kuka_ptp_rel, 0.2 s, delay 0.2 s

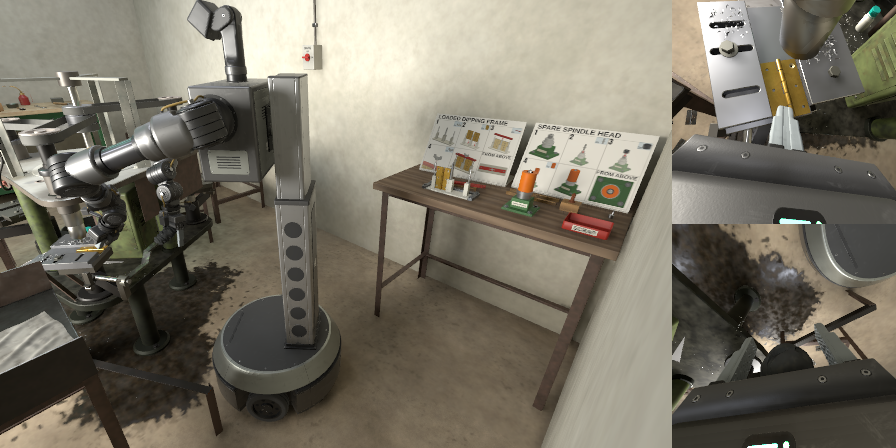R joints 71 13 -118 97 -52 -25 110, 421 -79 640, 7 12 -99, -86 51 0, 82. L joints 73 9 -119 75 -25 -38 -51, 641 46 683, 62 -17 -76, -27 -96 0, 0. Torso joints 686. Base. Camera -315 1129 1330, 5 -90 -44, -100 -5 0

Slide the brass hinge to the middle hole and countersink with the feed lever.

R: PTP_REL {A1 0.02, A2 0.05, A3 0.03, A4 0.07, A5 -0.02, A6 0.00, A7 0.01}
L: PTP_REL {A1 -0.88, A2 -0.72, A3 -0.40, A4 -2.45, A5 1.09, A6 1.22, A7 -0.86}
L: GRIP(0.4)
